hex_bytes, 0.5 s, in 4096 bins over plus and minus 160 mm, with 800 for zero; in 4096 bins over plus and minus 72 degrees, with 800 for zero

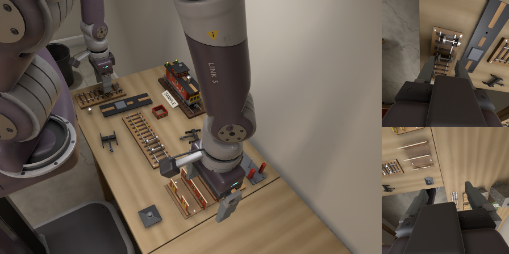R 84 506 279, 0 100 0, 53 0 -85, 94. L -244 703 805, 0 100 1, 55 0 -83, 53. Base. Camera 1563, 7 75 66, 100 -10 0

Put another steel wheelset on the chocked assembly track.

8008008008008008000007EF7FB8948017FF81B703800800800
